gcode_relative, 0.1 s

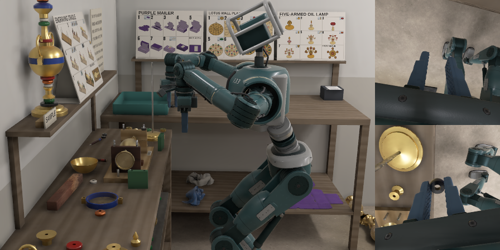R 397 -217 919, 0 -1 -100, -96 -27 0, 21. L 320 321 952, -1 0 -100, 0 -100 0, 26. Base. Camera 257 2059 1420, 3 -97 -25, -100 -3 1

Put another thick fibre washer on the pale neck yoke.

T1 G91 G1 X-1.5 Y3.9 Z1.3 A0.1 B0.2 C0.4 S0.1
